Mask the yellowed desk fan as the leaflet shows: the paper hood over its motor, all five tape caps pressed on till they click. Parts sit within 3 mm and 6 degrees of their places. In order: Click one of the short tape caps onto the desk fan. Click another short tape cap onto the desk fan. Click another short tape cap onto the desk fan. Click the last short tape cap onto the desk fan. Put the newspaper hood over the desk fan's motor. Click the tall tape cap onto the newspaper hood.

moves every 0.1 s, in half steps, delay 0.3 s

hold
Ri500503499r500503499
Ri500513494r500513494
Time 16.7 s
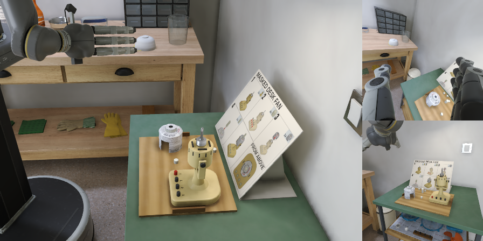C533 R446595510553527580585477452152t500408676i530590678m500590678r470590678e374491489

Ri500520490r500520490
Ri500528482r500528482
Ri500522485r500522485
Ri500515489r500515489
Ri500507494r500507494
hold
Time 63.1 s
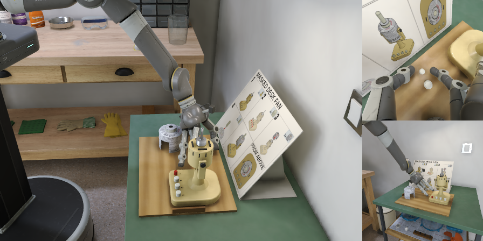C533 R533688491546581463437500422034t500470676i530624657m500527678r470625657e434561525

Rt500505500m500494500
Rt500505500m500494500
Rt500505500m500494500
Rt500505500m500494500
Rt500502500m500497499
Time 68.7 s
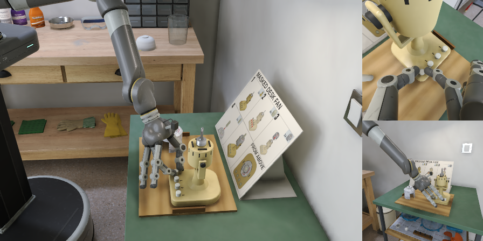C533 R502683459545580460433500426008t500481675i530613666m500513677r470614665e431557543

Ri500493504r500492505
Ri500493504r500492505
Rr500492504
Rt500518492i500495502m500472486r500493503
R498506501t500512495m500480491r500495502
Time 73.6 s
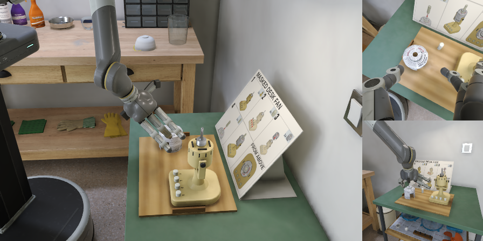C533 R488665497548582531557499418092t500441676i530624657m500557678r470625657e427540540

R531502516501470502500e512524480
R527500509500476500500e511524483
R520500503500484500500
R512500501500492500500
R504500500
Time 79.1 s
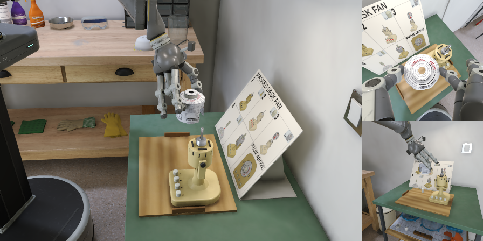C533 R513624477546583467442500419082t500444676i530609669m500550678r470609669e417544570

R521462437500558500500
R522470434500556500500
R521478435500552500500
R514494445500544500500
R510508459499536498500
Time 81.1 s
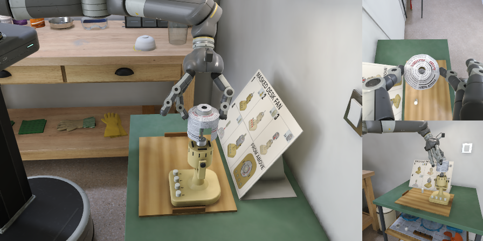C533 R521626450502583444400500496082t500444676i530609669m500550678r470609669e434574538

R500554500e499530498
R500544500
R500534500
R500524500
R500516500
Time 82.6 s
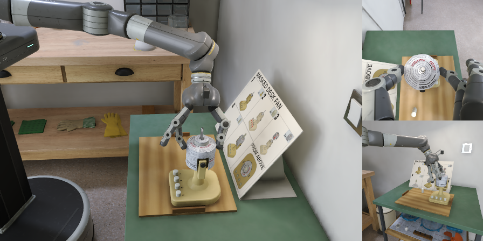C533 R521649450502582443400500497083t500444676i530609669m500550679r470609669e434585537

Rt500495500i500501499m500505500r500501499
Rt500495500i500508494m500508500r500508494
Rt500497500i500512492r500512492
Ri500511492r500511492
Ri500508494r500508494
R500498500i500503497r500504496
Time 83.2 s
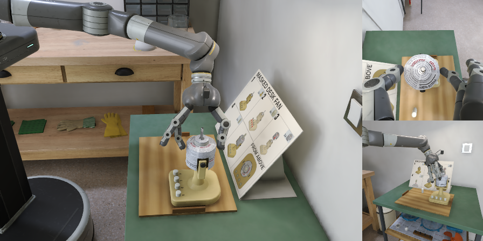C533 R521649450502582443400500497095t500439676i530613666m500557679r470612666e434585537

R500490500i500505496
R498480501i500504496r500504496
R497468504r500503497
R500460509i500502498
R500460518
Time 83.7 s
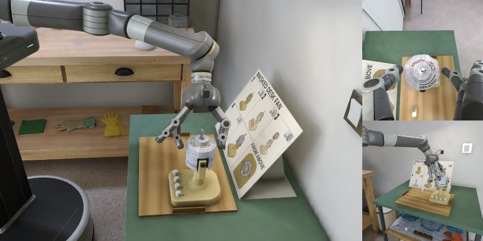C533 R521648450502582443400500497098t500438676i530621660m500560679r470621660e434585537

R499466521r500503497
R500480513
hold
Rr500503497
Rr500503497
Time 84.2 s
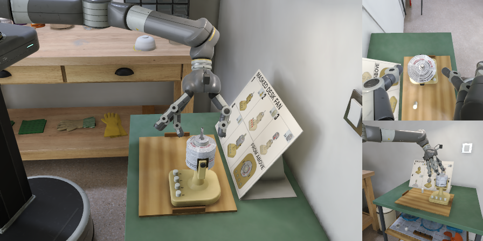C533 R521638453502582443400500497098t500438676i530625656m500560679r470619662e433579541

R499500503500498500500t500505500m500496500r500506494
R494504510500496500500t500512500m500489500
R490512521500492500500
R485520537497488499500m500489500
R483526549497486499500t500505500m500488500
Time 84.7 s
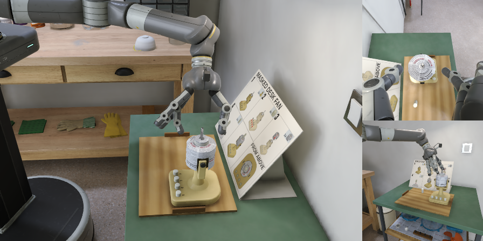C533 R521638454502582443400500496095t500440676i530625657m500558679r470618663e433579543

R486532559500482500500t500510500m500488500e471518574
R488538563500480500500t500511500m500488500
R492542563498478501500t500512499m500494499
R498544562498478501500t500501499
R504548561498480501500t500503499i500496504m500493498r500504497
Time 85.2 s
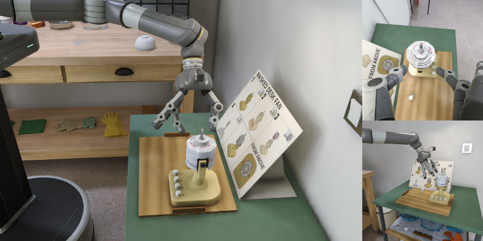C533 R517645466511582444402501482064t500453676i530625657m500540679r470619662e426583561

R509550556500480500500t500504500i500499500m500498500r500506495
R513554552500478500500t500503500i500498501m500497500r500505496
R516556548500478500500t500504500i500497503m500497500r500499501
R520558544500478500500t500501500i500503497m500499500r500501499e488530511
R522560534499480498500t500502500m500502500
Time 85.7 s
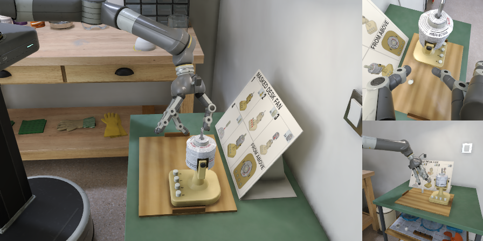C533 R519658483522581446407500462048t500461676i530623659m500533677r470623659e420588572

R519560524499480498500t500501500i500505496r500502498
R513552516500484500500
R505538506500488500500r500503497
R503524501502492499500
R500512500502496499500
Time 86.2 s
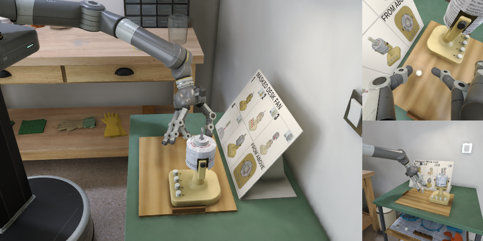C533 R524674492532581451416499445046t500463676i530624657m500533678r470622659e418596573

hold
hold
R500502500r500502498
R500518500t500504500m500496500
R500534500
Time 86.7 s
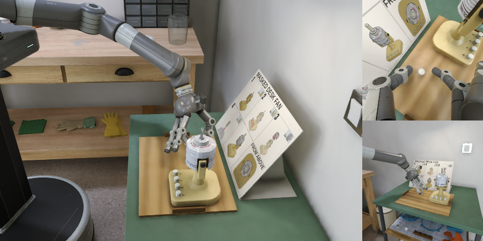C533 R525679493534581453419500441047t500463676i530625657m500534678r470622659e418596573

R500540500t500504500r500503497
R500534500t500504500m500496500
R500522500t500504500m500496500
R500512500t500504500
Rt500504500m500496500
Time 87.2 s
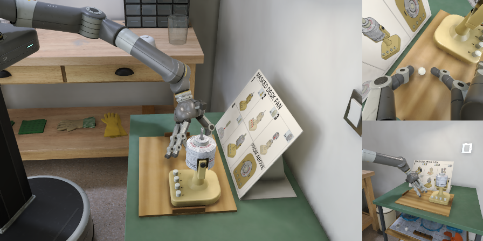C533 R525687493534581452419500441039t500468676i530625657m500530678r470621660e418601571

Rt500504500m500496500
Rt500504500
Rt500504501m500496501
Rt500504501m500496501
Rt500504500m500496500
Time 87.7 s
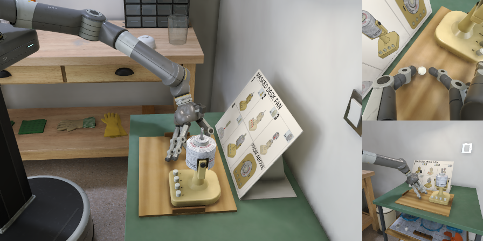C533 R525688493534581453419500441027t500473675i530625657m500524677r470621661e418601570

Rt500505500m500494500
Rt500506500m500494500
Rm500495500
Rt500501499m500498499
R500498500t500502499i500496503m500496498r500502499
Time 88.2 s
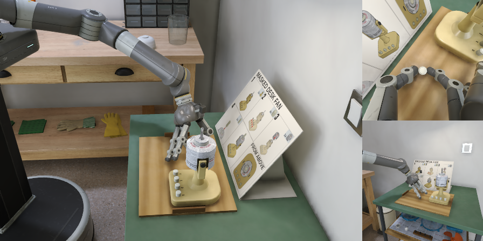C533 R525688493534581453419500441016t500479676i530625657m500518678r470621661e418601570

R500486500i500494505r500499500
R497468499t500504499i500493506m500494498r500499501
R492446493i500493505r500495504
R486428482i500494504m500495499r500494505
R482416469i500496503r500497502
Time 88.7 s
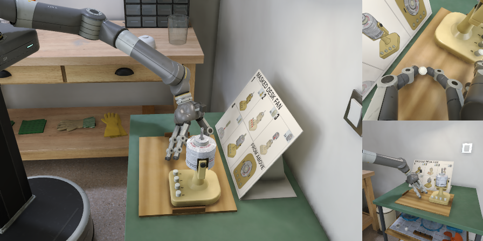C533 R525685493535581453419500441015t500479676i530620661m500517678r470620661e418599571

R477412460r500498501
R475412452i500499501r500499501
R477412447r500497502
R481414442e510446488
R487418439r500499500e510446481
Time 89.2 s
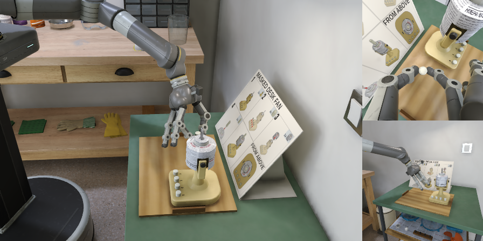C533 R519663484535581453419500441014t500480676i530614665m500517679r470616664e419581575

R493418434r500499500e516444469
R496420432e516448465
R502422429e520458456
R509426430
R515438434
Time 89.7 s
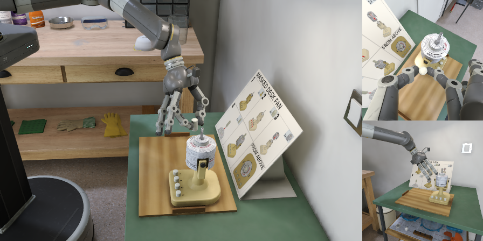C533 R516640467535581453419500441014t500480676i530613666m500517679r470612666e423565568

R517452442
R516476458
R513496473499500498500
hold
R501500497
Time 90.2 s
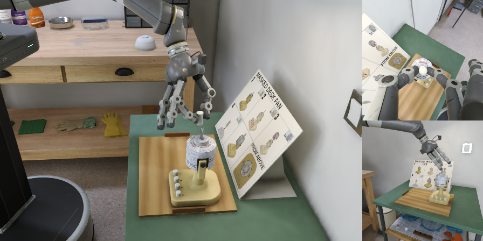C533 R519625451534581453419500441014t500480676i530613666m500517679r470612666e428558555

hold
R500500500
hold
R500504500
R500506500
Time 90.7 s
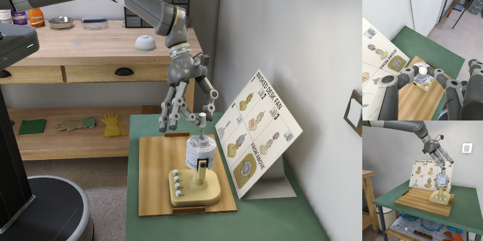C533 R520625449535581452419500441014t500480676i530613666m500517679r470612666e428559554

R502508499
R502510499
R500512500
R498514501
R500514500
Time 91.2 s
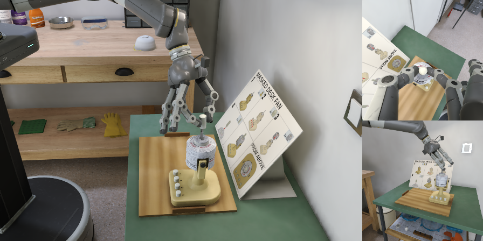C533 R521627449535581452419500441014t500480676i530613666m500517679r470612666e429560553

R500512500
hold
R500502500
hold
hold
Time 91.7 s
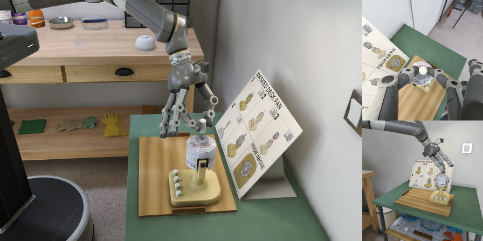C533 R520630449535581452419500441014t500480676i530613666m500517679r470612666e429561553

R501510502t500508497m500488495r500501500
R501518502t500514495i500497502m500478491r500498502
R503522501t500520491i500492505m500470485r500494504
R501520502i500492505r500492505
R501518502i500492505r500492505
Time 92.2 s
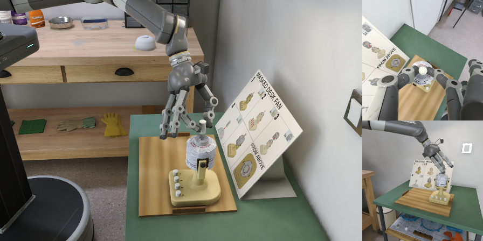C533 R521632449535581452419500441012t500480676i530613666m500516678r470613666e429562553

R500516500i500492505r500492505
R500516500t500518492i500492504r500492504
R500514500
R501514502i500496502r500496502
Ri500497501r500496502
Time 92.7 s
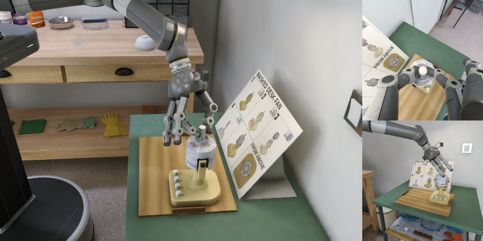C533 R521636449535580452419500441011t500482675i530601674m500516678r470601674e429564553

hold
hold
R501508502t500513495i500498501m500478491
R501504502t500510497m500483494r500499500
R502502499t500507498m500487496
R502502499t500506498m500490496
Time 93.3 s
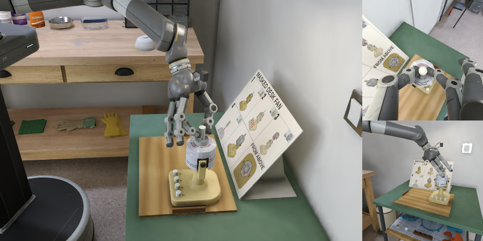C533 R521637449535580452419500441011t500482675i530595676m500516677r470595676e429564553

R503500501t500505498i500501499m500492497r500501499
R503496501t500504499i500505498m500493498r500504498
R500486500t500503499i500508496m500494498r500508496e502500499
R500480500i500510495r500510495
R500482500t500502499i500510494m500494498r500511494
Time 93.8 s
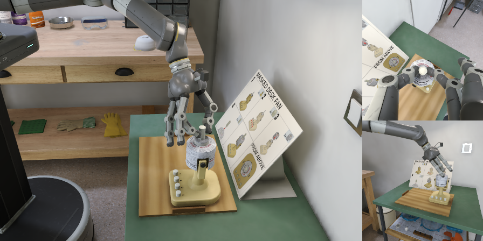C533 R521636450535581452419500441013t500481676i530595676m500517678r470595676e429564553

Ri500510494r500510495
Ri500509495m500495498r500509495
R500498500i500507496r500507496
R500496500t500502500i500503498m500496499r500503498
R500488500t500501500i500498501m500499500r500499501
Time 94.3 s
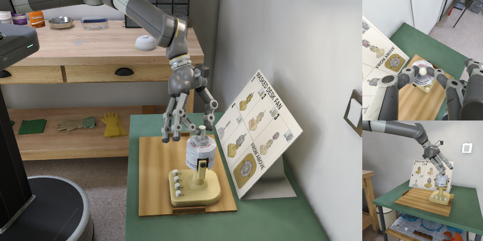C533 R521634450535581452419500441014t500480676i530609668m500518679r470610668e429563553

R498476501t500499500i500496502m500501500r500496502
R497460506t500498500m500502500
R491448514t500496500m500503500
R480448526t500491500i500505497m500509500r500506496
R469454536t500484499i500509494m500516499r500510493
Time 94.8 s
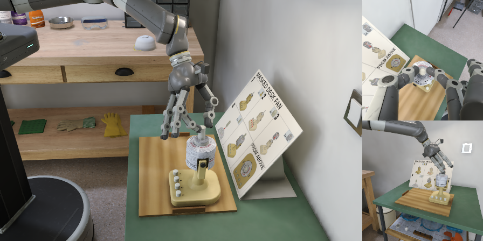C533 R521629450535581452419500441016t500480676i530609668m500519679r470609668e429560554

R464460548498500501500i500510493r500511492
R461468552i500510493r500509493
R462478549t500495500i500508494r500507495e466488556
R468484542500500500500i500505496m500501500
R479490529r500502498
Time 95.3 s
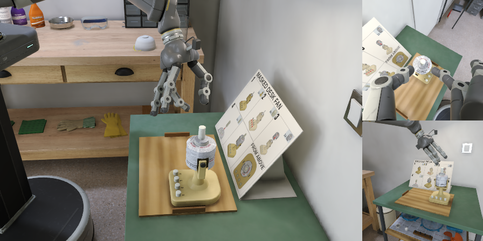C533 R513616461535580452419500441047t500464676i530619661m500535678r470620661e421551566

R488494515i500501499r500501499
R496498505i500503497
Ri500503497
hold
Ri500503497
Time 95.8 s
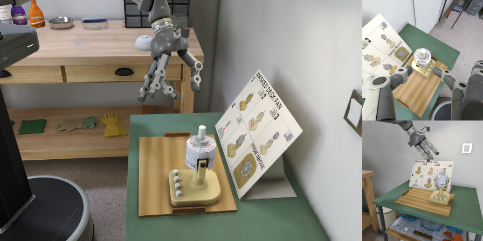C533 R508613468536580452419500441050t500463676i530622659m500536678r470625657e416549574

hold
hold
hold
hold
hold
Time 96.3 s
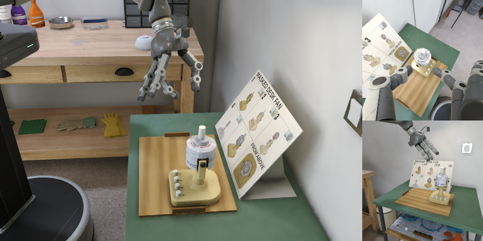C533 R508613468535580452419500441050t500463676i530622659m500536678r470625657e416549573

hold
hold
hold
hold
hold
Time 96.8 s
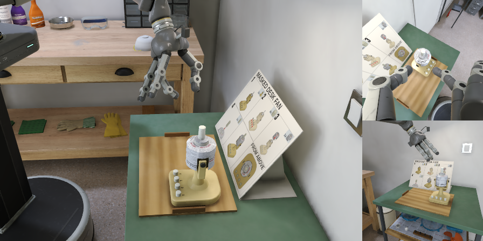C533 R508613468535580452419500441050t500463676i530622659m500536678r470625657e416549573

done
